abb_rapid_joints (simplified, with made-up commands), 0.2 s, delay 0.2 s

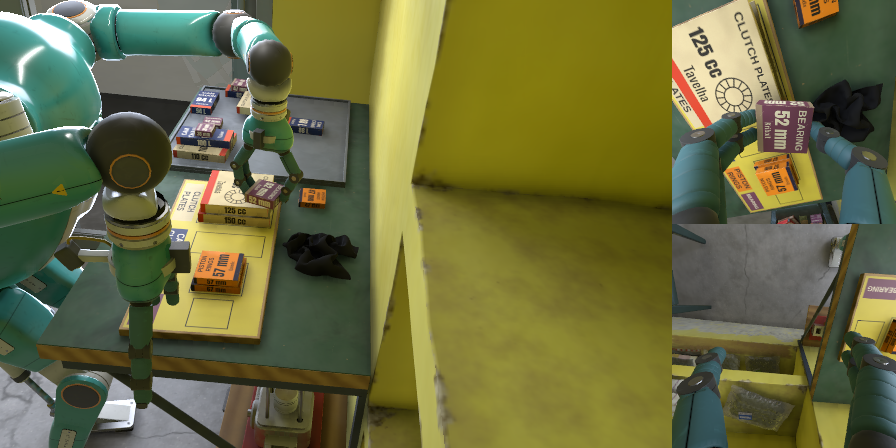R joints 130 127 -90 110 105 -102 -79, 340 -523 164, 0 -1 -100, 0 100 -1, 126, tips 0 -75 146, 12 74 147, -12 74 147. L joints 121 23 -67 80 -87 99 57, 471 -101 103, 0 0 -100, 89 -45 0, 52, tips 0 35 145, 12 -35 146, -12 -35 146. Torso joints 377. Base. Camera 452 -988 654, 14 81 -57, 99 -11 9
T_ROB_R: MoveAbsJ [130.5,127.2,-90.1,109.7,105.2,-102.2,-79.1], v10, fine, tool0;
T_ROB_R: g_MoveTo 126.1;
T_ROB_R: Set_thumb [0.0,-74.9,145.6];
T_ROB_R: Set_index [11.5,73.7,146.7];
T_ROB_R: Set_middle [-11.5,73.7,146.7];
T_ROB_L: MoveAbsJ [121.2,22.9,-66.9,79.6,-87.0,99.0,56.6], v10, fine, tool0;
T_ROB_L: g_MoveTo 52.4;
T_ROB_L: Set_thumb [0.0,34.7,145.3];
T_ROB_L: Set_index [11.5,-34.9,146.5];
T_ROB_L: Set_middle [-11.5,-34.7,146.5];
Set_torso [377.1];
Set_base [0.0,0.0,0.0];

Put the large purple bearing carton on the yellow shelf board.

T_ROB_R: MoveAbsJ [130.5,127.3,-90.1,109.6,105.2,-102.2,-79.1], v10, fine, tool0;
T_ROB_R: Set_index [11.5,73.6,146.8];
T_ROB_R: Set_middle [-11.5,73.6,146.8];
T_ROB_L: MoveAbsJ [126.1,6.9,-68.4,64.1,-88.2,96.4,69.5], v400, fine, tool0;
T_ROB_L: g_MoveTo 37.8;
T_ROB_L: Set_thumb [0.0,16.8,141.3];
T_ROB_L: Set_index [11.5,-20.0,143.5];
T_ROB_L: Set_middle [-11.5,-18.9,143.5];
